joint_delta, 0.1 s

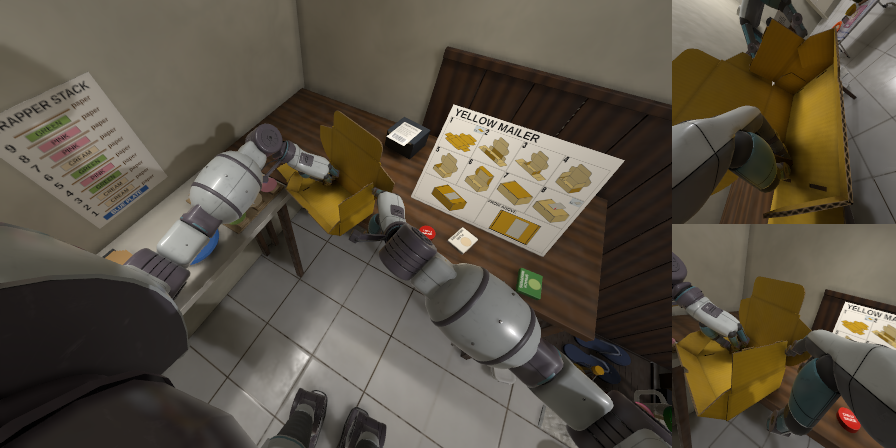R joints 35 30 -61 122 -6 -68 77, 545 71 897, 25 34 -91, 96 1 27, 67, tips 21 8 153, 36 142 149, 8 50 80. L joints 28 31 -11 86 76 -68 -91, 695 275 824, 43 -11 -90, -6 99 -15, 0, tips 19 -50 151, 27 -66 153, 6 -69 153. Torso joints 553. Base. Camera 113 24 1520, 51 18 -84, 34 -94 0

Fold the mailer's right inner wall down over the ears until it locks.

R519520499488538539485501t500501500i490508495m500499501 L495496501504480516528500t507472487i502522489m500509497 B500500500
